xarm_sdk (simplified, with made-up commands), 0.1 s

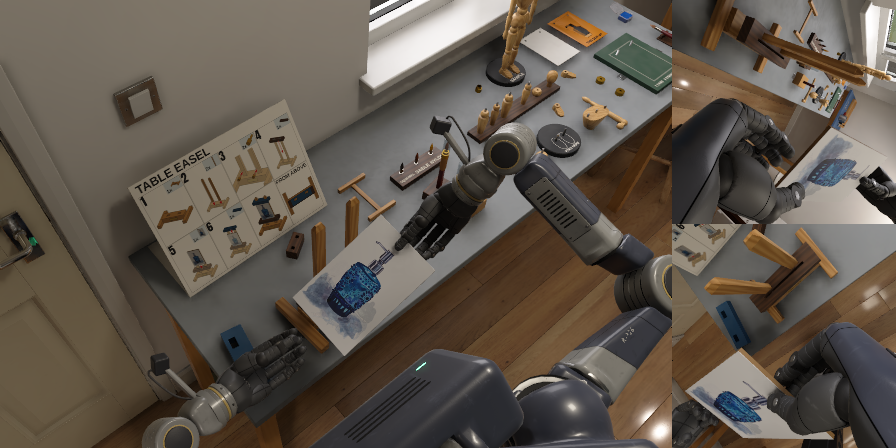R 455 -177 419, -32 85 -42, 51 -22 -83, 0, tips 16 40 124, 21 54 126, 4 52 124, -13 49 121, -27 47 109. L 387 41 347, 14 -93 33, -55 20 81, 24, tips 15 -27 124, 20 -67 125, 4 -66 125, -12 -67 122, -27 -69 109. Base. Camera -69 124 1268, 57 -20 -80, -34 -94 0
right.set_servo_cartesian([455.2, -176.9, 419.5, -116.9, -21.4, 31.3])
right.set_gripper_position(0)
right.move_thumb(16.2, 39.5, 123.8)
right.move_index(21.2, 53.6, 126.4)
right.move_middle(3.7, 51.9, 124.1)
right.move_ring(-12.8, 49.4, 121.2)
right.move_little(-27.0, 47.2, 108.7)
left.set_servo_cartesian([387.2, 41.5, 347.1, 68.0, -28.7, 19.8])
left.set_gripper_position(217)
left.move_thumb(14.8, -26.9, 124.2)
left.move_index(20.4, -66.6, 125.5)
left.move_middle(3.8, -66.1, 124.8)
left.move_ring(-12.5, -66.7, 121.8)
left.move_little(-27.1, -69.0, 109.2)
base.move(0.0, 0.0, 0.0)

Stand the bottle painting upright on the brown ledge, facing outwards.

right.set_servo_cartesian([467.9, -180.6, 406.2, -125.1, -25.2, 36.8])
right.move_thumb(19.4, 79.6, 99.8)
right.move_index(18.4, 24.8, 110.5)
right.move_middle(4.6, 43.9, 120.1)
right.move_ring(-11.7, 44.7, 118.8)
right.move_little(-27.0, 47.7, 108.7)
left.set_servo_cartesian([387.9, 41.0, 346.6, 68.1, -28.7, 19.7])
left.set_gripper_position(218)
left.move_thumb(14.8, -26.6, 124.3)
left.move_index(20.4, -67.0, 125.2)
left.move_middle(3.8, -66.2, 124.8)
left.move_ring(-12.5, -66.9, 121.8)
left.move_little(-27.1, -69.1, 109.2)
base.move(0.1, -0.1, 0.0)
